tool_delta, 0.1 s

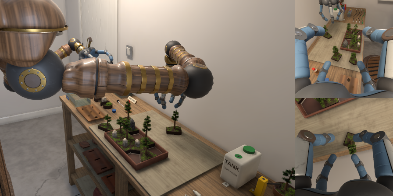R 136 468 1092, 0 100 0, 46 0 89, 72, tips 0 -46 179, 45 0 179, 0 46 179, -46 0 179. L -248 353 1290, 71 34 -61, -28 -67 -69, 131, tips 0 76 179, 76 0 179, 0 -75 179, -76 0 179. Base. Camera 690, 2 38 93, 100 -6 0

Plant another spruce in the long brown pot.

R485548503499500518501t500500500i500500500m500500500r500500500 L500500500500500500501t500500500i499500501m500500500r499500500 B500500500
